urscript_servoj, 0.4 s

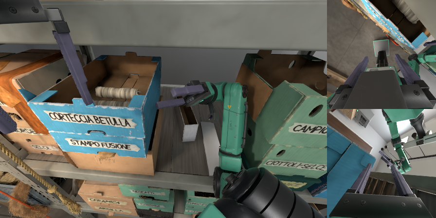R joints 10 26 51 120 147 -98 28, 315 -233 1406, 3 96 26, -61 -19 77, 58. L joints 156 6 -99 72 154 -108 71, 330 -29 1472, 0 0 -100, 0 -100 0, 80. Torso joints 937. Camera 119 -57 1582, 61 -50 -62, -64 -77 0
servoj([0.1817, 0.4466, 0.8842, 2.0963, 2.5620, -1.7153, 0.4836]) # right
rq_move(70) # right
servoj([2.7250, 0.1087, -1.7358, 1.2523, 2.6885, -1.8910, 1.2381]) # left
rq_move(0) # left
set_torso([0.937])

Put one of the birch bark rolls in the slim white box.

servoj([0.4482, 0.6032, 0.7395, 1.9803, 2.3937, -1.6588, 0.3361]) # right
servoj([2.7259, 0.1107, -1.7357, 1.2541, 2.6895, -1.8914, 1.2385]) # left
